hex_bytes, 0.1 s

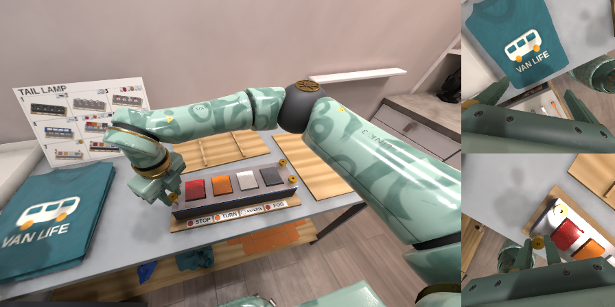R -154 369 203, 0 100 1, 47 -1 88, 25. L -507 254 113, 0 100 0, 89 0 -45, 110. Base. Head -14 46. Camera 1269, 0 72 70, 100 0 0

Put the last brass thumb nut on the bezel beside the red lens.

80480181E80C7F97FFDD5800800800800800800000800800800800800
